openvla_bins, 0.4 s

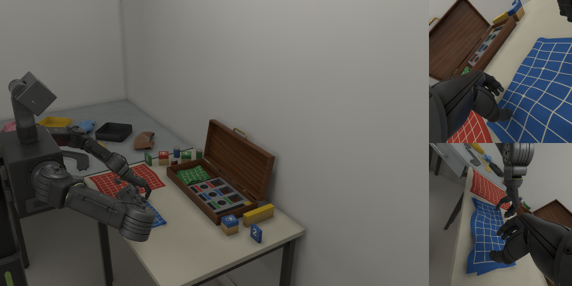R -330 287 1665, -1 84 54, 2 -54 84, 33, tips 12 17 104, 18 62 105, 3 62 105, -11 63 102, -23 64 92. L -336 247 1847, -1 90 43, -98 7 -18, 38, tips 13 -14 104, 18 -65 105, 3 -65 105, -11 -66 103, -24 -67 92. Base. Camera 1048, 2 -91 -42

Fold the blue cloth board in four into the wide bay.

120 127 145 122 98 113 135 128 126 128 128 131 128 128 130 128 128 130 128 128 131 128 136 129 119 127 174 150 142 128 130 128 128 126 128 128 126 128 128 126 128 128 126 128 128 128 128
